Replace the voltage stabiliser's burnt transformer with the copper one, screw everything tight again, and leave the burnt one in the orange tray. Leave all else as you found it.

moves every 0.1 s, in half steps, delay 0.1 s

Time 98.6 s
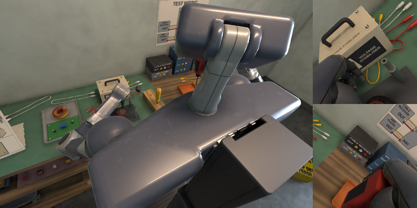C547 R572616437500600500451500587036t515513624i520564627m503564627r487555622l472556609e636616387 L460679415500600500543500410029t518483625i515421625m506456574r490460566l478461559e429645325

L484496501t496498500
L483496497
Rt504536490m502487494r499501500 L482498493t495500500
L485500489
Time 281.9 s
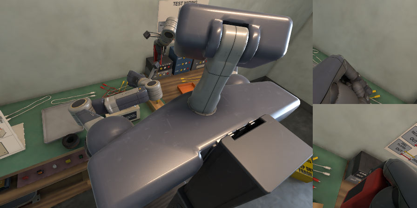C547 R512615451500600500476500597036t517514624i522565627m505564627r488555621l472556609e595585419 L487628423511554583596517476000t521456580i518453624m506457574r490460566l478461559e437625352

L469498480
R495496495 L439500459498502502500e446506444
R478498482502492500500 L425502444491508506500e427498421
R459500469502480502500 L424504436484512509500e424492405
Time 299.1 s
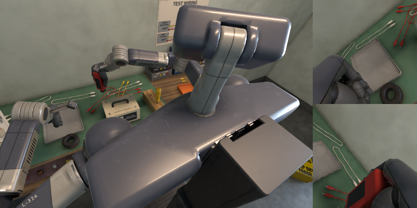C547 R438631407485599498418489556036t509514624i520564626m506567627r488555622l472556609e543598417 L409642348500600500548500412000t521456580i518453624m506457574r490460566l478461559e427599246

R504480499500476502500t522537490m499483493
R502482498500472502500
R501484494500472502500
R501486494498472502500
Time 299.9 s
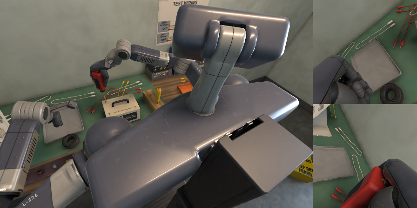C547 R438631407487599494404489526035t521513624i519564626m504563626r488554622l472556609e545602418 L409642348500600500548500412000t521456580i518453624m506457574r490460566l478461559e427599246

Rt506537490m501489495
hold
R503490495
R504490497498494500500t505537490i501478492
R504490497498482500500
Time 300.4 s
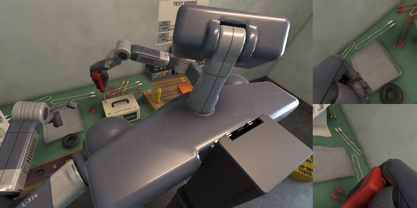C547 R438631407487599493404489525035t521513624i519564627m504563626r488554622l472556609e545602418 L409642348500600500548500412000t521456580i518453624m506457574r490460566l478461559e427599246

R505490497498472502500
R504504499500470498500t499536491m501490496
R502502502500470498500
R504494497500468500500t497536490i501477491
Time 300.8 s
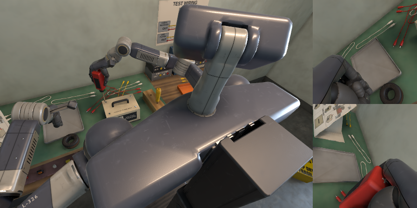C547 R438630407488599490401489503035t524514624i519565627m504562626r488554622l472556609e544605417 L409642348500600500548500412000t521456580i518453624m506457574r490460566l478461559e427599246

R504492497500476500500
R505494497500488500500t497536490
hold
R504498499
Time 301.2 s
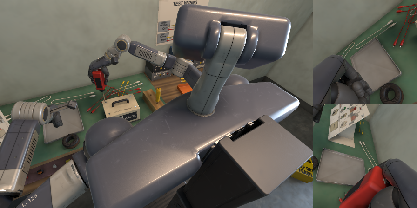C547 R438629406489599489401488491035t521513624i523565627m505563626r488554622l472556609e543606417 L409642348500600500548500412000t521456580i518453624m506457574r490460566l478461559e427599246

Rt498536490
R505490495500504500500 L490498492
R508478488500512500500 L470498482
R514474481500520500500 L456498472
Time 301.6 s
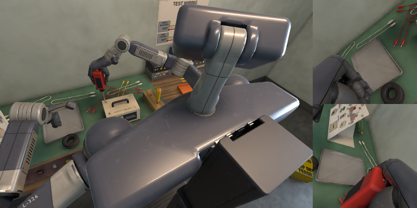C547 R438627405489599489401488495036t519513624i523564627m505564627r488554622l472556609e543605417 L406642346500600500548500412000t521456580i518453624m506457574r490460566l478461559e428600245

R519484474500528500500 L451498467
R520494469500532500500e516480507 L453498471e507506494
R518498470500532498500t499536491e511474504 L463498477e505500495
R518496470500532498500 L476498484
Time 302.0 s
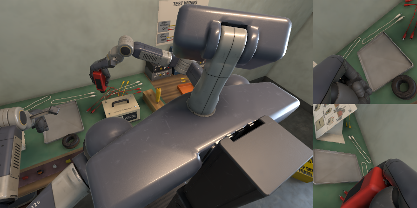C547 R441626400487599492402488515036t518513624i523564627m505564627r488554622l472556609e547602418 L396642341500600500548500412000t521456580i518453624m506457574r490460566l478461559e430602243

R520496467500534500500
R520498465500534500500
R520498465500534500500 L504496499
R518496468500532500500
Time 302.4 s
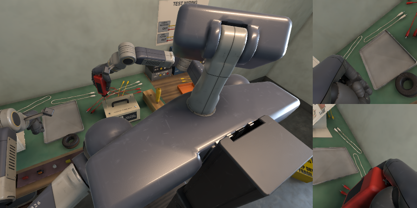C547 R445626393486599495409489539036t516513624i523564627m505564627r488554622l472556609e547598419 L394642339500600500548500412000t521456580i518453624m506457574r490460566l478461559e431602243

R517496472500530500500 L502498500
R516496478498524500500e484480491
R513496483498518500500
R508496490500512498500
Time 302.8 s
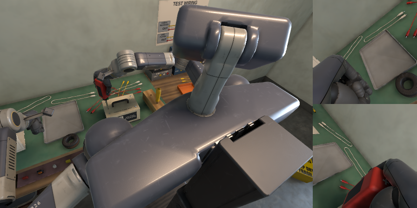C547 R448626388485599498420489558036t516513624i523564627m505564627r488554622l472556609e542593417 L394642339500600500548500412000t521456580i518453624m506457574r490460566l478461559e431603243

hold
Rt503536490m500487494
hold
hold
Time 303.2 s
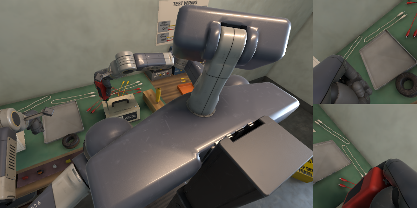C547 R448626387486599498421490560036t516513624i523564627m505564627r488554622l472556609e541593416 L394642339500600500548500412000t521456580i518453624m506457574r490460566l478461559e431603243

R505500497
R507506493
R507510493
R503510495
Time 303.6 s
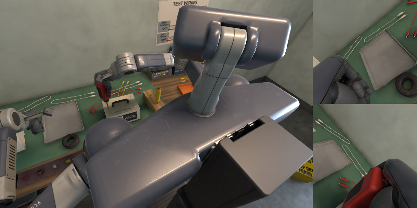C547 R448627386486599498421490560036t516513624i523564627m505564626r488554622l472556609e541593416 L394642339500600500548500412000t521456580i518453624m506457574r490460566l478461559e431603243

R502508498
R504506499
R504506499
R504506499
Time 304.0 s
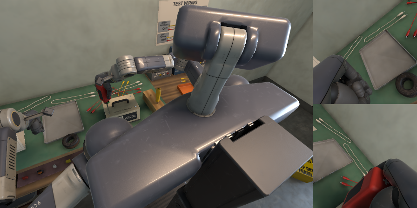C547 R448630386486599498421490560036t516513624i523564627m505564626r488554622l472556609e541595416 L394642339500600500548500412000t521456580i518453624m506457574r490460566l478461559e431603243

R504508499
R504508499500502500500
R504512499
R504514499
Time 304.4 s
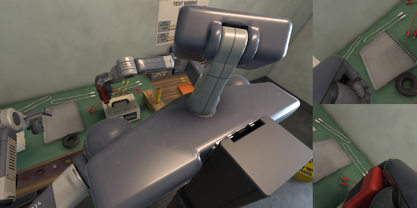C547 R448630386485599499421489560036t516513624i523564627m505564626r488554622l472556609e541595416 L394642339499600500548500412000t521456580i518453624m506457574r490460566l478461559e431603243

R504516499
R504518499
hold
hold
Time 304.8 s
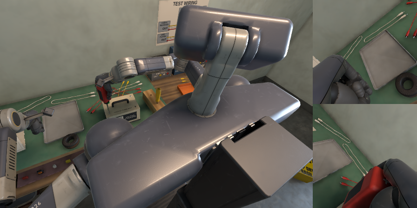C547 R448631386485599499421489560036t516513624i523564626m505564626r488554622l472556609e541596416 L394642339499600500548500412000t521456580i518453624m506457574r490460566l478461559e431603243

R504518499t504536490i497477491m500487495
hold
R504518499
hold
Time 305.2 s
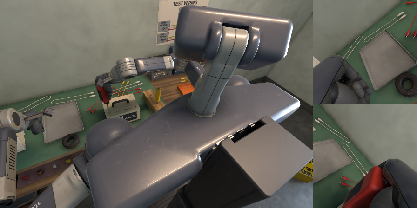C547 R448631386485599499421489560036t517513624i522564626m504564626r488554622l472556609e541596416 L394642339500600500548500412000t521456580i518453624m506457574r490460566l478461559e431603243

hold
R504518499
hold
R506518499
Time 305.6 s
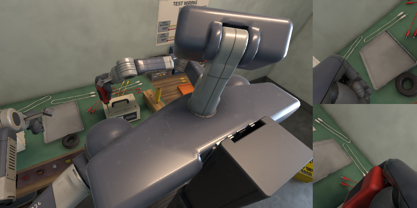C547 R448631386485599499421489560036t517513624i522564626m504564626r488554622l472556609e541596416 L394642339500600500548500412000t521456580i518453624m506457574r490460566l478461559e431603243

hold
R504518499500502498500
R504518499
hold
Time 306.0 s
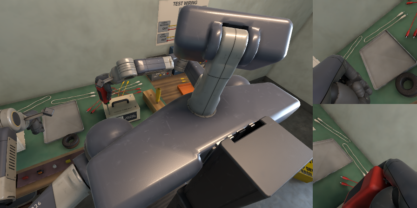C547 R448631386485599499421489561036t517513624i522564626m504564626r488554622l472556609e541596416 L394642339499600500548500412000t521456580i518453624m506457574r490460566l478461559e431603243

hold
R504518499
hold
R506518499
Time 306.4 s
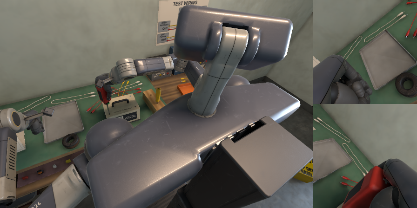C547 R448632386485599499421489561036t516513624i522564626m504564626r488554622l472556609e541596416 L394642339500600500548500412000t521456580i518453624m506457574r490460566l478461559e431603243

R506518499
hold
hold
Rt516535492i497479492m500482494
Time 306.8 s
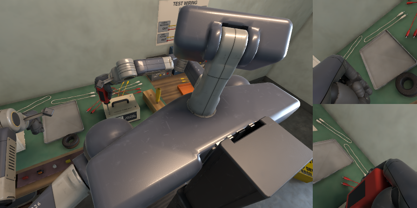C547 R448632385485599498420488559035t506515623i523563626m505568627r488555622l472556609e541596416 L394642339500600500548500412000t521456580i518453624m506457574r490460566l478461559e431603243

R509520504500506498500t518535492
R502498500500500500500t519535491
Rt511534492i499478491m498483493
hold
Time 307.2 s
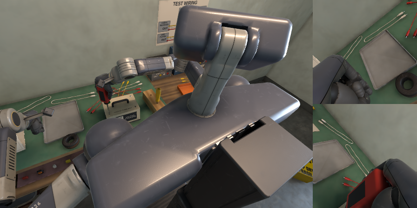C547 R448631385484599498419488557036t506515623i520563626m506567627r488555622l472556609e542597416 L394642339500600500548500412000t521456580i518453624m506457574r490460566l478461559e431603243

hold
hold
R504498501
R504494501
R504490499502500500500
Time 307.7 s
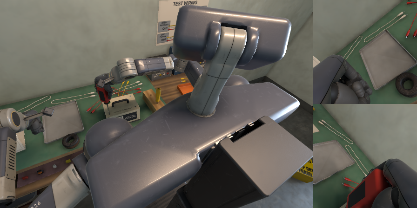C547 R448631385484599497419489558036t505515623i521563626m504567627r487555622l472556609e542597416 L394642339500600500548500412000t521456580i518453624m506457574r490460566l478461559e431603243

R504486499502488500500
R504484501500476500500
R502486500500470500500
R500492498500468498500t507535491m501485494r500501500
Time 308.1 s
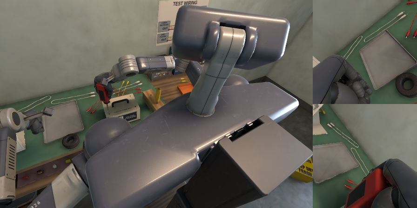C547 R448630386484599496413488547036t510514623i521564626m504566627r488554621l472556609e544598418 L394642339500600500548500412000t521456580i518453624m506457574r490460566l478461559e431603243

R500498498500468498500
R502494500500474500500t503536491m501486495r500502501
R502494498500486500500
hold
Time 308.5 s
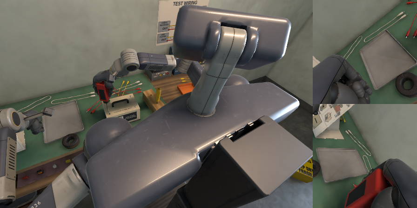C547 R447629385487599493404489527036t509514623i520564626m504566627r488555622l472556609e547601419 L394642339500600500548500412000t521456580i518453624m506457574r490460566l478461559e431603243

hold
R504498499t504535491
R509494502
R529480511500506502500
R549472521500514502500t503535491e535484511
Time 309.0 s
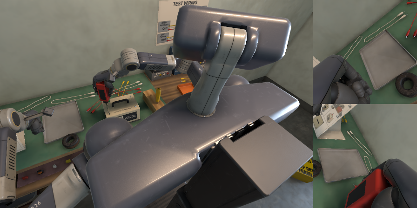C547 R448629386487599493404489527036t508514623i521564626m504566627r488555622l472556609e549600420 L394642339500600500548500412000t521456580i518453624m506457574r490460566l478461559e431603243

R566482532500520500500e552488516
R579492537500522500500e567496517
R584498540500524500500e575500516
R581500539500524498500t504534492r500499500e569500510
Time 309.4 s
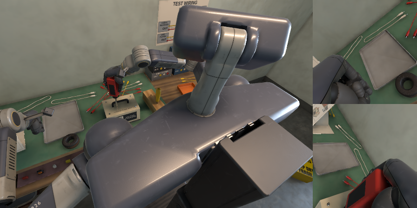C547 R461626392485599495409488540036t507514623i521563626m504567627r488555622l472556609e559599422 L394642339500600500548500412000t521456580i518453624m506457574r490460566l478461559e431603243

R579500539498522498500e571502506
R572498534500520498500e566504503
R558498527500518498500e549500500
R542498518500512500500e538502498
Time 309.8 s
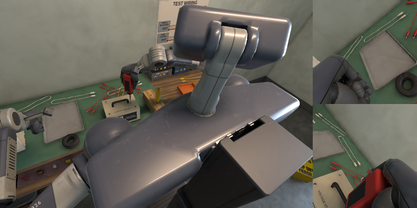C547 R477626401484599497417489555036t506514623i521563626m504567627r487555622l472556609e575600424 L394642339500600500548500412000t521456580i518453624m506457574r490460566l478461559e431603243

R522498510500506500500
hold
hold
hold
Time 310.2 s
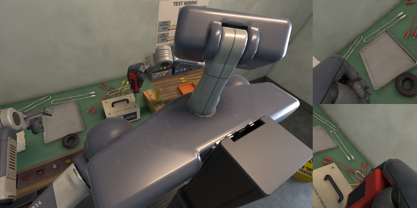C547 R483626403484599498421489560036t506514623i521563626m504567627r487555622l472556609e580600423 L394642339500600500548500412000t521456580i518453624m506457574r490460566l478461559e431603243

hold
R502496489502500500500t503534492m501485494
R501494484
R500494488502500500500
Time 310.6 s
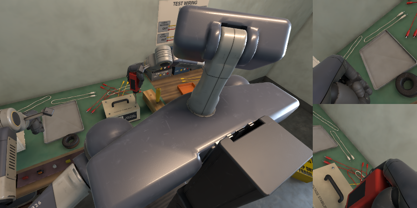C547 R483626403485599498420489560036t506514623i521563626m505567627r487555622l472556609e579600423 L394642339500600500548500412000t521456580i518453624m506457574r490460566l478461559e431603243

hold
hold
hold
R501500496
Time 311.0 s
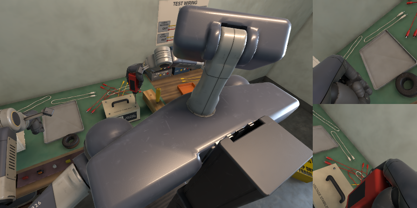C547 R482626401485599499420488559035t505514623i521563626m505567627r487555622l472556609e578599424 L394642339500600500548500412000t521456580i518453624m506457574r490460566l478461559e431603243

R500506492
R500510492
R501510494
R502510498
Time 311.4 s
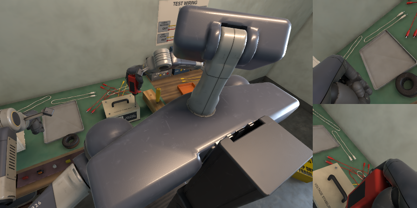C547 R481628400485599499420489559035t505514623i521563626m505567627r487555622l472556609e577600424 L394642339500600500548500412000t521456580i518453624m506457574r490460566l478461559e431603243

R504510499
R504508499
R502508500
R502508500
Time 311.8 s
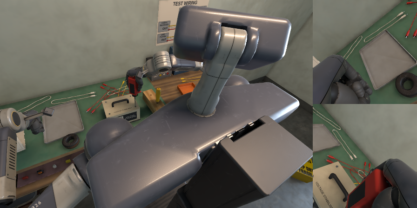C547 R481630400485599499420488559035t505514623i521563626m505567627r487555622l472556609e577601424 L394642339500600500548500412000t521456580i518453624m506457574r490460566l478461559e431603243

R504510499
R504512499
R504514499t506534492i499479492r500499499
R504516499
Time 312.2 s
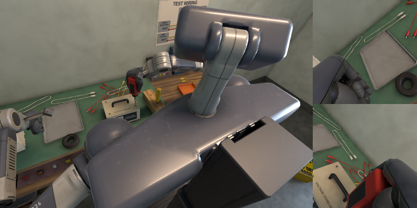C547 R481631400484599499420488559035t504514623i521563626m505567627r487555622l472556609e577602424 L394642339500600500548500412000t521456580i518453624m506457574r490460566l478461559e431603243

hold
R506514499500502500500
R506516501
hold
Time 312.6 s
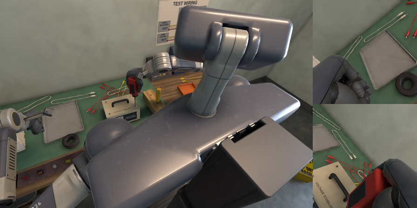C547 R482631400484599499421487560035t505514623i520563626m505566627r487555622l472556609e577602424 L394642339500600500548500412000t521456580i518453624m506457574r490460566l478461559e431603243

hold
R504516499
hold
hold
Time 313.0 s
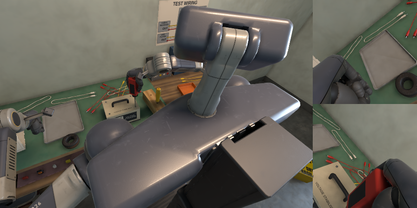C547 R481631400484599499421488560035t505514623i520563626m505566627r487555622l472556609e577602424 L394642339500600500548500412000t521456580i518453624m506457574r490460566l478461559e431603243

hold
Rt507534492
hold
hold
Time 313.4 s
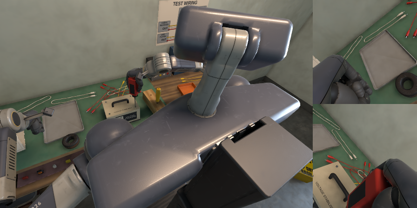C547 R481631400484599499421488560035t505514623i520563626m505566627r487555622l472556609e577602424 L394642339500600500548500412000t521456580i518453624m506457574r490460566l478461559e431603243

hold
R504516499
hold
hold
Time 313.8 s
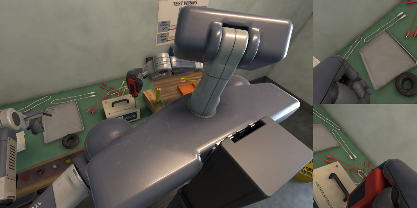C547 R482631400484599499421488560035t505514623i520563626m505566627r487555622l472556609e577603424 L394642339500600500548500412000t521456580i518453624m506457574r490460566l478461559e431603243

hold
hold
hold
R504516499
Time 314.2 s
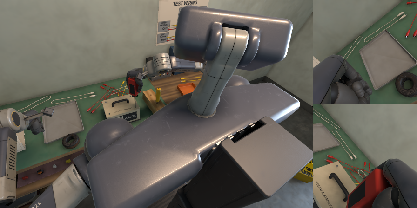C547 R481632400484599499421488560035t504514623i520563626m505567627r487555622l472556609e577603424 L394642339500600500548500412000t521456580i518453624m506457574r490460566l478461559e431603243

R504498499500500500500t509534492
hold
R504498501t513533493r501497499
hold
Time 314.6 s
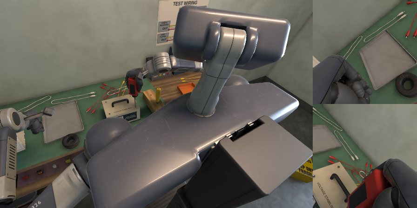C547 R481631400484599498420488558035t501515622i520562626m506568627r487557622l472556609e578603423 L394642339500600500548500412000t521456580i518453624m506457574r490460566l478461559e431603243

Rt515533493
hold
R504494501
R504490499502504500500t516534493
R504486499502494500500
R504484499502480500500
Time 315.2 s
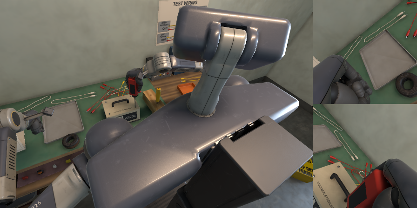C547 R481631400484599498419488557035t502515622i520562626m506568627r487557622l472556609e579604423 L394642339500600500548500412000t521456580i518453624m506457574r490460566l478461559e431603243

R504486499500472500500
R504488497500470500500
R505494497500470500500
R504500497500472500500t506536491r499501500
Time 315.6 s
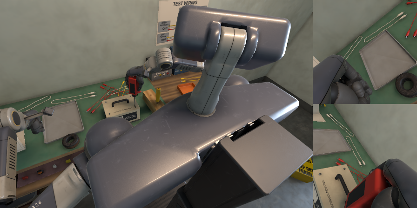C547 R482630400485599495408488538036t511513624i520563626m505566627r488554621l472556609e583607423 L394641339499600500548500412000t521456580i518453624m506457574r490460566l478461559e431603243

R502498500500482500500
Rt504536491m500487495
hold
R504498497500500500500t503536491r501500500
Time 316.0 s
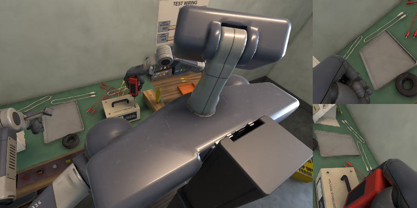C547 R482630400486599494405488528036t510513624i520563626m505566627r487555621l472556609e584608422 L394642339500600500548500412000t521456580i518453624m506457574r490460566l478461559e431603243

hold
R502496498
R502494498
R502492500500498500500t503535492
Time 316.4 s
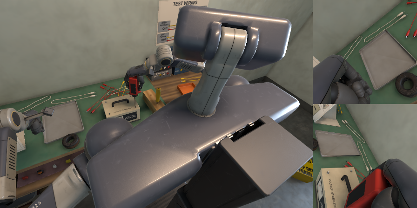C547 R481630399486599494405488528036t509514623i520563626m505566627r488555621l472556609e583608423 L394642339500600500548500412000t521456580i518453624m506457574r490460566l478461559e431603243

R504492499500488500500
R504492497500476500500
R504492497500470500500
R502492498500468498500
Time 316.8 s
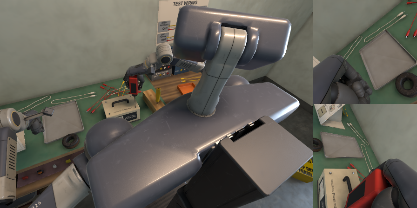C547 R481629399487599492402488516036t507514623i520563626m505566627r488555621l472556609e584610422 L394642339500600500548500412000t521456580i518453624m506457574r490460566l478461559e431603243

R502490498500468498500
R504490499498468500500
R504492497500480500500t503535492
R502494500500494500500
